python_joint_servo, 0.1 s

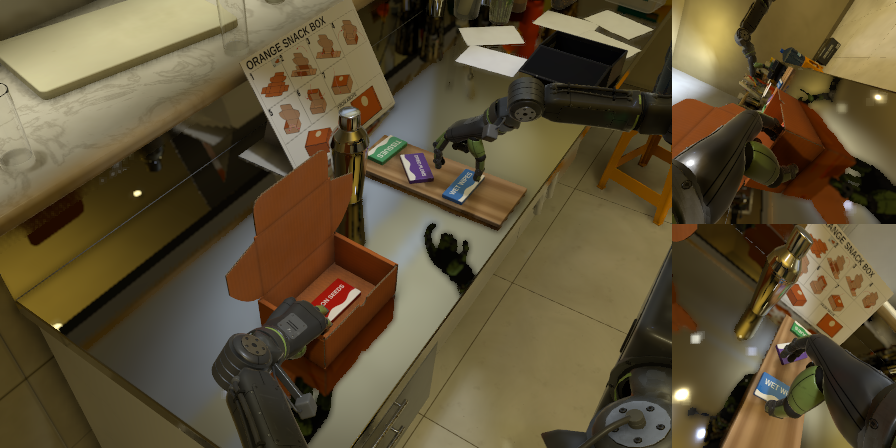R joints 56 72 -58 100 63 -59 31, 523 -395 100, 0 1 -100, 100 -2 0, 71, tips 15 4 124, 24 89 125, 6 90 125, -10 40 66, -21 39 60. L joints 59 43 -67 79 122 -54 -93, 538 120 56, 29 -36 -89, 17 93 -32, 33, tips 15 -23 125, 24 -71 126, 6 -71 125, -10 -40 67, -21 -39 60. Torso joints 388. Base. Camera 115 620 911, 43 -60 -67, -82 -58 -1
right.servo_j([0.983, 1.251, -1.005, 1.741, 1.091, -1.025, 0.538])
right.gripper.move(0.071)
right.move_thumb(0.015, 0.004, 0.124)
right.move_index(0.024, 0.089, 0.125)
right.move_middle(0.006, 0.090, 0.125)
right.move_ring(-0.010, 0.040, 0.066)
right.move_little(-0.021, 0.039, 0.060)
left.servo_j([1.030, 0.755, -1.167, 1.371, 2.132, -0.949, -1.618])
left.gripper.move(0.033)
left.move_thumb(0.015, -0.023, 0.125)
left.move_index(0.024, -0.071, 0.126)
left.move_middle(0.006, -0.071, 0.125)
left.move_ring(-0.010, -0.040, 0.067)
left.move_little(-0.021, -0.039, 0.060)
torso.move(0.388)
base.move(0.000, 0.000, 0.000)

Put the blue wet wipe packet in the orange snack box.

right.servo_j([0.945, 1.300, -0.993, 1.628, 1.194, -0.933, 0.377])
right.move_index(0.024, 0.090, 0.125)
right.move_ring(-0.010, 0.041, 0.065)
left.move_thumb(0.015, -0.024, 0.124)
left.move_little(-0.021, -0.039, 0.059)
